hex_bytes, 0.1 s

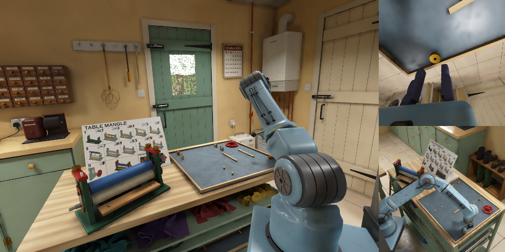R 434 363 955, 0 100 -1, -18 1 98, 33. Base. Camera 1291, -1 21 98, 100 6 0

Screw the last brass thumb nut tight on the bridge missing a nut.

8097F68268007FF793895800800800
